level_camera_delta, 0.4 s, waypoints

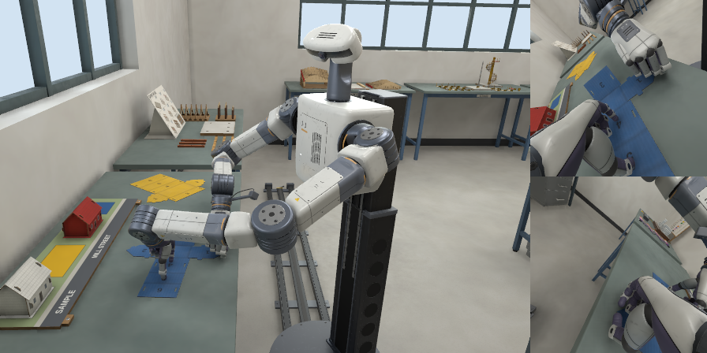R -115 678 1083, -1 100 -4, -2 -4 -100, 4, tips 18 33 106, 18 61 107, 6 43 74, -10 40 66, -21 39 60. L -266 658 985, 0 100 0, -1 0 -100, 48, tips 15 -4 123, 15 -90 124, 6 -44 74, -10 -40 66, -21 -39 60. Base. Camera 673, 1 36 93, 100 -2 0

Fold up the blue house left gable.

R492498500500500500501t499499502i500500500m500500500r500500501l501500500 L500512500500500499498t497499499i501502501m500500499r500500500l499500499 B500500500
